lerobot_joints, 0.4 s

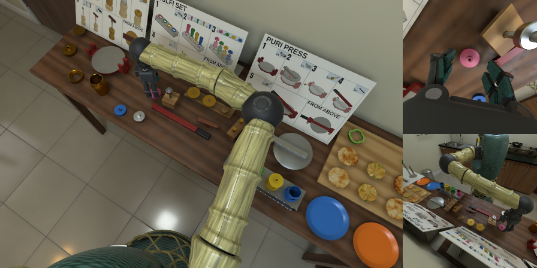R joints 99 27 75 86 -80 -80 -34, 832 -42 65, -1 1 -100, -100 -1 1, 70. Torso joints 556. Base. Camera 207 -256 1043, 38 1 -93, -1 -100 -1
{"j1.pos": 99.1, "j2.pos": 26.6, "j3.pos": 75.4, "j4.pos": 85.6, "j5.pos": -80.4, "j6.pos": -80.1, "j7.pos": -33.6, "grip.pos": 62, "t1.pos": 556.4, "forward.pos": 0.0, "left.pos": 0.0, "turn_left.pos": 0.0}

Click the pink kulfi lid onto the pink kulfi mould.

{"j1.pos": 98.2, "j2.pos": 26.5, "j3.pos": 74.1, "j4.pos": 85.5, "j5.pos": -81.0, "j6.pos": -78.4, "j7.pos": -33.6, "grip.pos": 62, "t1.pos": 556.4, "forward.pos": -0.1, "left.pos": 0.0, "turn_left.pos": 0.0}
